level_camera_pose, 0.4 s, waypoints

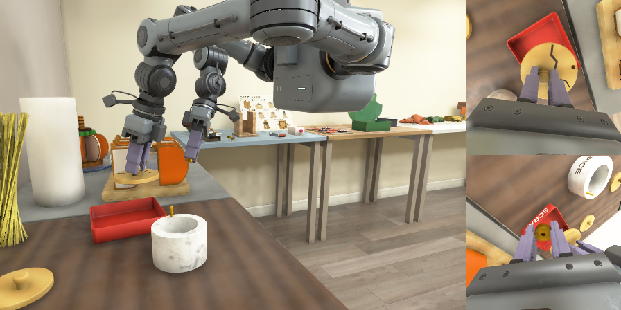R -110 165 765, -23 87 -45, 6 -44 -89, 27. L -227 170 673, -29 95 7, 22 0 97, 20. Base. Camera 324, 0 21 98, 100 0 0
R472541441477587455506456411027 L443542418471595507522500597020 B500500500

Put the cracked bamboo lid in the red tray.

R472541441477587455506456411000 L438559419469595499498500600000
